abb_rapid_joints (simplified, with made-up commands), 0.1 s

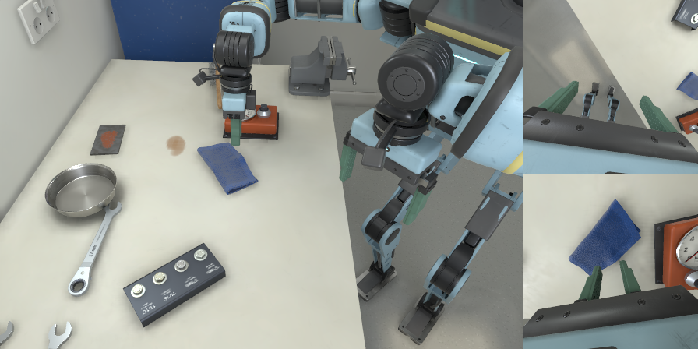R joints 86 75 -57 114 83 -84 81, 459 -388 81, 11 10 -99, -70 -70 -14, 33. L joints 132 13 -85 88 -80 97 -103, 499 7 226, 0 0 -100, 0 -100 0, 110. Torso joints 347. Camera 909 187 662, -49 -53 -70, -74 67 1
T_ROB_R: MoveAbsJ [86.1,75.3,-57.2,114.4,82.7,-84.0,81.3], v10, fine, tool0;
T_ROB_R: g_MoveTo 32.6;
T_ROB_L: MoveAbsJ [131.5,12.8,-85.3,88.4,-80.0,97.2,-103.3], v10, fine, tool0;
T_ROB_L: g_MoveTo 110.0;
Set_torso [347.2];

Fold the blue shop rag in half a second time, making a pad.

T_ROB_R: MoveAbsJ [85.7,77.0,-56.6,111.0,85.4,-83.6,66.4], v150, fine, tool0;
